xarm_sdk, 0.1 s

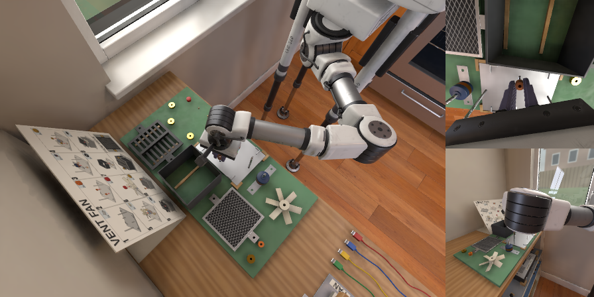R 690 -2 891, 0 0 -100, 36 -93 0, 16. Base. Camera 896 201 1625, -29 -27 -92, -71 70 2
arm.set_servo_cartesian([690.4, -1.7, 890.6, -179.9, -0.2, 21.4])
arm.set_gripper_position(123)
base.move(0.0, 0.0, 0.0)

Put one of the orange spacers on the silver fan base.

arm.set_servo_cartesian([690.0, -2.0, 888.9, -180.0, -0.3, 21.4])
arm.set_gripper_position(0)
base.move(-0.3, -0.1, 0.0)
